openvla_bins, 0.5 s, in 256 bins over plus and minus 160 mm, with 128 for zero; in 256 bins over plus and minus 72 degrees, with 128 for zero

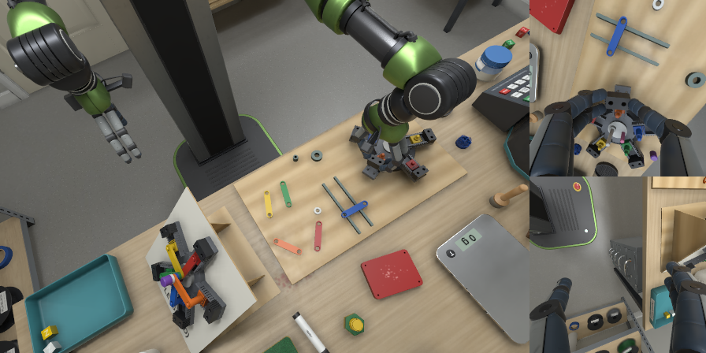R -318 -92 661, 22 63 75, 45 61 -65, 126, tips 0 -75 146, 12 74 147, -12 74 147. L 254 -41 654, 18 56 81, -72 -49 50, 29, tips 0 23 145, 12 -23 146, -12 -23 146. Base. Camera 697, -8 -42 -90

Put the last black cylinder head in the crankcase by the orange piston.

128 128 128 128 128 128 255 128 128 128 128 128 128 128 128 128 131 135 142 140 121 131 28 128 128 128 128 128 128 128 128 128 128 128 128
